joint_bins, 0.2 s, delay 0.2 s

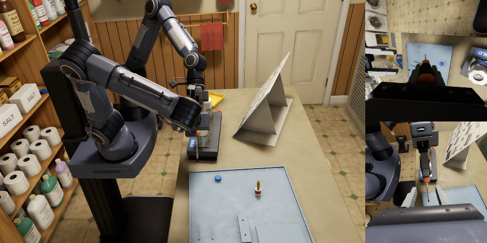R joints 22 10 1 98 23 83 63, 390 -250 284, -1 71 -71, 100 0 0, 48. L joints -28 35 13 100 17 33 25, 391 -161 240, 0 -66 -75, 0 75 -66, 29. Torso joints 575. Base. Camera 488 -1055 867, -13 81 -57, 99 10 -10

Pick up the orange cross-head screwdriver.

128 128 128 128 128 128 128 112 125 120 130 118 113 147 113 0 128 128 128 128
